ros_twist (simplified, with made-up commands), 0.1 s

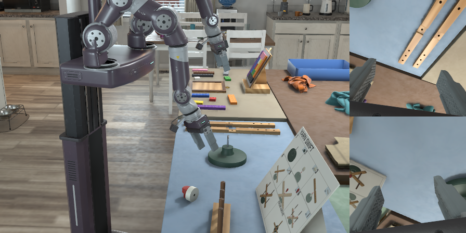R 440 -95 160, 42 10 -90, -74 61 -28, 78. L 388 378 363, 28 15 -95, -50 87 0, 94. Base. Camera 783 -1507 808, -30 89 -34, 95 32 0

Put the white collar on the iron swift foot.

right_twist: {linear: {x: -0.042, y: -0.107, z: -0.033}, angular: {x: -0.68, y: -0.33, z: 1.01}}
right_gripper: {position: 0.078}
left_twist: {linear: {x: 0.000, y: 0.000, z: 0.000}, angular: {x: 0.00, y: 0.00, z: 0.00}}
left_gripper: {position: 0.094}
cmd_vel: {linear: {x: 0.000, y: 0.000}, angular: {z: 0.00}}
